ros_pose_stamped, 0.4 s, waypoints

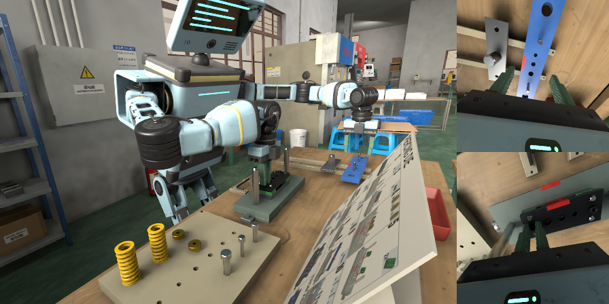R 423 -89 85, 0 -1 -100, 1 100 -1, 12. L 586 333 97, 0 0 -100, 100 9 0, 72. Base. Camera 784 -653 377, -64 71 -28, 75 66 -6
right_pose: {position: {x: 0.4230, y: -0.0894, z: 0.0846}, orientation: {x: -0.006, y: -1.000, z: 0.004, w: 0.002}}
right_gripper: {position: 0.0120}
left_pose: {position: {x: 0.5863, y: 0.3331, z: 0.0971}, orientation: {x: -0.675, y: -0.738, z: -0.001, w: 0.001}}
left_gripper: {position: 0.0719}
base: {forward: 0.0000, left: 0.0000, turn_left: 0.000}

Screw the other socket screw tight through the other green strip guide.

right_pose: {position: {x: 0.4244, y: -0.0892, z: 0.0856}, orientation: {x: -0.459, y: -0.888, z: 0.003, w: -0.001}}
right_gripper: {position: 0.0004}
left_pose: {position: {x: 0.5865, y: 0.3330, z: 0.0972}, orientation: {x: -0.675, y: -0.738, z: -0.001, w: 0.001}}
base: {forward: 0.0000, left: -0.0001, turn_left: 0.000}
